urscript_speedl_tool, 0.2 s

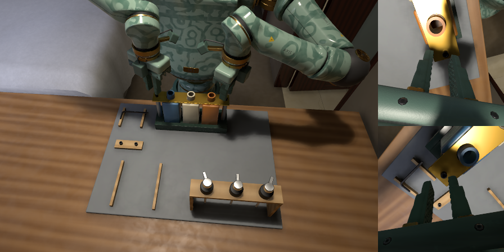R -113 522 508, -1 100 -2, 82 0 -58, 22. L 100 522 485, -5 100 2, 57 1 82, 22. Base. Camera 695, -1 82 58, 100 1 0

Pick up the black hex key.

speedl(in_tool([-0.017, -0.069, -0.018, 0.00, -0.01, -1.82]), a=5) # right
rq_move(205) # right
speedl(in_tool([0.019, -0.128, -0.059, 0.08, 0.78, -1.46]), a=5) # left
rq_move(203) # left
set_base([0.000, 0.000, 0.00])
